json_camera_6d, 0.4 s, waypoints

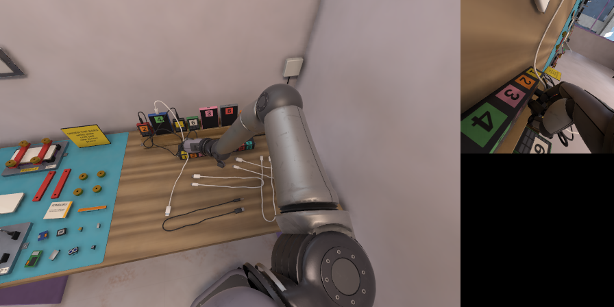R -162 -49 778, -23 -40 89, -96 21 -16, 0, tips 14 35 91, 16 42 92, 6 38 53, -8 36 47. Base. Head -35 52. Camera 1483, 0 -61 -79
{"arm": {"position": [-0.162, -0.049, 0.778], "rotation": [0.122, 0.893, 0.433, -0.965, 0.209, -0.160], "gripper": 0.000, "thumb": [0.014, 0.035, 0.091], "index": [0.016, 0.042, 0.092], "middle": [0.006, 0.038, 0.053], "ring": [-0.008, 0.036, 0.047]}, "base": [0.000, 0.000, 0.000], "head": [-0.619, 0.909]}

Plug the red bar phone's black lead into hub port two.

{"arm": {"position": [-0.162, -0.050, 0.778], "rotation": [0.122, 0.893, 0.434, -0.965, 0.209, -0.160], "gripper": 0.017, "thumb": [0.014, 0.018, 0.091], "index": [0.014, 0.062, 0.091], "middle": [0.005, 0.037, 0.062], "ring": [-0.008, 0.034, 0.054]}, "base": [0.000, 0.000, 0.000], "head": [-0.618, 0.908]}
